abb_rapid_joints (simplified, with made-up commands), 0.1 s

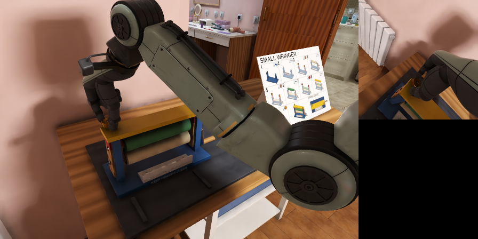R joints -25 30 94 -7 -87 9, 701 277 194, 0 0 -100, 97 25 0, 20, tips 21 28 149, 21 80 150, 8 54 86, -13 50 77. Torso joints 688. Base. Camera 219 388 474, 71 -48 -51, -55 -84 2
MoveAbsJ [-25.0,29.9,94.4,-6.6,-87.0,8.6], v10, fine, tool0;
g_MoveTo 19.6;
Set_thumb [20.7,28.4,148.7];
Set_index [20.6,80.5,150.3];
Set_middle [8.2,53.8,85.7];
Set_ring [-13.2,49.7,77.2];
Set_torso [688.2];
Set_base [0.0,0.0,0.0];

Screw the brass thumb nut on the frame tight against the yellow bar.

g_MoveTo 13.3;
Set_thumb [2.8,35.1,148.6];
Set_index [37.7,74.8,150.3];
Set_middle [8.1,53.8,85.1];
Set_ring [-13.2,49.7,76.8];
